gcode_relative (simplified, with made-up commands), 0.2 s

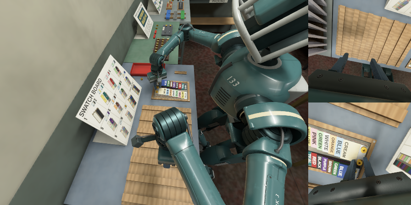R 423 -194 851, 0 0 -100, 87 49 0, 23. L 329 290 1031, -1 0 -100, -1 -100 0, 66. Base. Camera 331 442 1515, 12 -60 -79, -99 -12 -5

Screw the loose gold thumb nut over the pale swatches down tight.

T1 G91 G1 X0.0 Y0.1 Z0.0 A-0.5 B0.3 C25.9 S23.2
